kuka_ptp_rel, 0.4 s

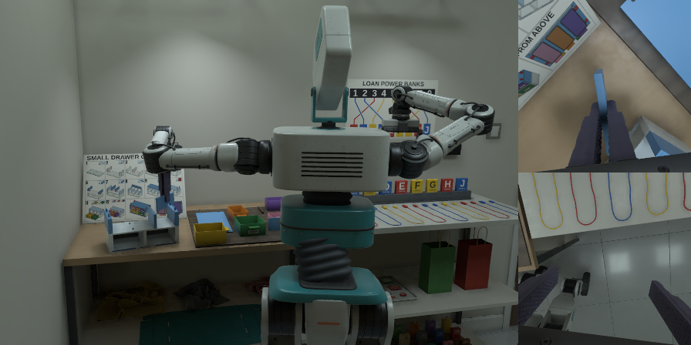R joints 128 57 -105 101 -66 103 -136, 420 -300 1138, 0 0 -100, 0 -100 0, 128. L joints 65 77 -53 72 -99 100 -28, 423 599 978, 0 0 -100, -35 -94 0, 9. Torso joints 386. Base. Camera -1283 133 1416, 98 5 -19, 6 -100 1

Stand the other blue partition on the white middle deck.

R: PTP_REL {A1 0.01, A2 0.05, A3 0.00, A4 0.03, A5 -0.01, A6 0.00, A7 -0.01}
L: PTP_REL {A1 -6.48, A2 14.99, A3 -1.09, A4 3.79, A5 9.42, A6 -5.32, A7 11.76}
L: GRIP(0.0)
